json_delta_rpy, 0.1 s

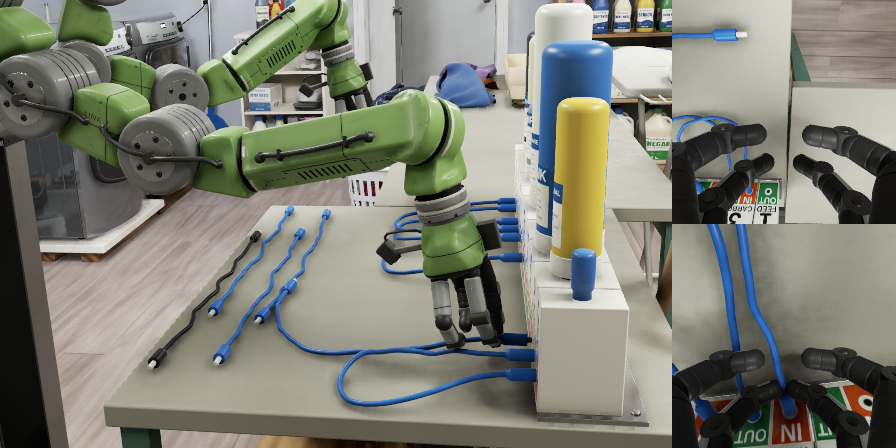R 703 -259 35, 26 -4 -96, 15 99 0, 27, tips 18 -21 130, 18 21 130, -18 8 143, -18 -10 143. L 483 398 135, 30 0 -96, 0 100 0, 26, tips 18 21 131, 18 -21 130, -18 -16 146, -18 16 146. Base. Camera 709 -1188 463, -17 94 -29, 98 17 -4

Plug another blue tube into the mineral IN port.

{"right": {"position": {"x": 5.1, "y": -0.5, "z": 0.7}, "ring": {"ring_x": 0.0, "ring_y": 1.0, "ring_z": -1.3}}, "left": {"position": {"x": -0.3, "y": 0.1, "z": 0.1}}}
